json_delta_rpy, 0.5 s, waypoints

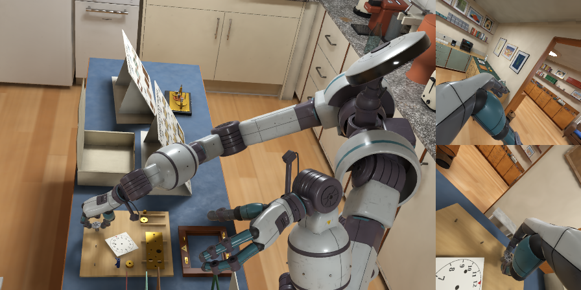R 834 106 43, 8 -25 -96, 98 21 3, 12, tips 22 35 153, 23 81 155, 9 54 83. L 470 636 609, 90 3 -44, -2 -99 -11, 119, tips 21 14 152, 30 -130 154, 6 -130 154. Base. Camera 520 1418 1396, -3 -81 -58, -99 -7 15

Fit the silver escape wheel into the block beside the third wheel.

{"right": {"position": {"x": -27.9, "y": 4.0, "z": 50.8}, "grip": 0.04, "thumb": {"thumb_x": 0.0, "thumb_y": 5.4, "thumb_z": -1.3}, "index": {"index_x": 0.7, "index_y": -5.4, "index_z": -1.1}, "middle": {"middle_x": 0.0, "middle_y": 1.6, "middle_z": -2.3}}, "left": {"position": {"x": -0.3, "y": 0.0, "z": 0.2}}}
